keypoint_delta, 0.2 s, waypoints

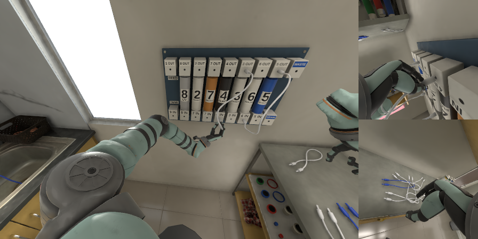R 497 343 208, 3 100 3, 67 0 -74, 27, tips 13 12 104, 13 66 106, 6 37 62. L 218 427 520, 28 -79 54, -96 -26 12, 1, tips 12 -32 105, 18 -49 105, 3 -42 106. Base. Head 40 36. Camera 1508, -1 60 80, 100 2 0

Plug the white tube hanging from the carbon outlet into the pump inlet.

R501501501496499502502499495t500500500i500500500m500500500 L500501509504502502495499503t502492498i500504499m501504498 B500500500 E500501
